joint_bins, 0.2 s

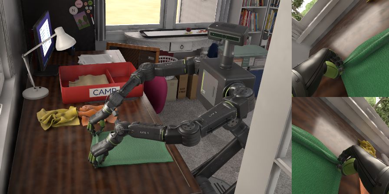R joints 80 20 -97 63 52 -53 61, 671 -117 16, 3 0 -100, 100 -4 3, 5, tips 17 40 122, 21 59 124, 4 61 124, -13 57 122, -28 59 109. L joints 74 19 -82 54 54 -50 37, 694 124 16, 3 -1 -100, -99 13 -3, 6, tips 16 -40 122, 21 -60 124, 4 -61 124, -12 -59 122, -28 -60 109. Torso joints 345. Base. Camera 842 1271 956, -27 -85 -45, -96 28 5

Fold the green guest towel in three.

135 135 125 145 124 124 139 0 128 128 128 128 128 128 128 128 128 128 127 128 128 127 128 131 138 128 148 121 122 139 0 128 126 127 128 129 128 128 129 128 128 129 128 128 128 128 129 128 128 128
